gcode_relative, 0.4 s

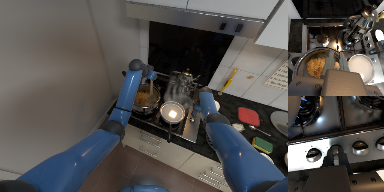R 637 -384 87, -1 1 -100, 91 -41 -1, 16. L 727 -61 365, 52 -44 -74, -64 -77 1, 14. Base. Head 0 50. Camera 107 1 911, 64 0 -77, 0 -100 0

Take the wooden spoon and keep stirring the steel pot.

T1 G91 G1 X0.0 Y0.0 Z0.0 A0.0 B0.0 C0.0 S0.4
T2 G91 G1 X0.0 Y0.0 Z0.0 A0.0 B0.0 C0.0 S0.2
